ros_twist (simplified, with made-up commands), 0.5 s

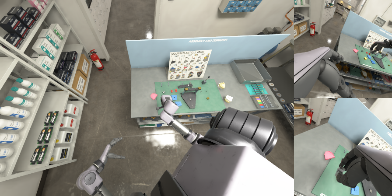R 301 -356 183, 0 0 -100, 69 -72 0, 19, tips 15 29 124, 22 63 126, 5 64 125, -12 43 55, -28 40 51. L 298 93 244, -50 -67 -55, -86 47 21, 96, tips 15 12 123, 26 -105 124, 5 -106 125, -16 -106 122, -40 -102 103. Base. Head -48 66. Camera 200 -44 962, 27 -30 -91, -74 -67 0

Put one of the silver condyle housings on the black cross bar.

right_twist: {linear: {x: 0.000, y: 0.000, z: 0.000}, angular: {x: 0.00, y: 0.00, z: 0.00}}
right_gripper: {position: 0.004}
right_thumb: {thumb_x: 0.001, thumb_y: 0.006, thumb_z: -0.002}
right_index: {index_x: 0.000, index_y: 0.000, index_z: -0.001}
right_middle: {middle_x: 0.000, middle_y: -0.002, middle_z: -0.002}
right_ring: {ring_x: 0.000, ring_y: 0.000, ring_z: 0.000}
right_little: {little_x: 0.000, little_y: 0.000, little_z: 0.000}
left_twist: {linear: {x: 0.000, y: 0.000, z: 0.000}, angular: {x: 0.00, y: 0.00, z: 0.00}}
left_gripper: {position: 0.096}
left_thumb: {thumb_x: 0.000, thumb_y: 0.000, thumb_z: 0.000}
left_index: {index_x: 0.000, index_y: 0.000, index_z: 0.000}
left_middle: {middle_x: 0.000, middle_y: 0.000, middle_z: 0.000}
left_ring: {ring_x: 0.000, ring_y: 0.000, ring_z: 0.000}
left_little: {little_x: 0.000, little_y: 0.000, little_z: 0.000}
cmd_vel: {linear: {x: -0.042, y: -0.081}, angular: {z: 0.059}}
head: {pan: 0.00, tilt: 0.00}
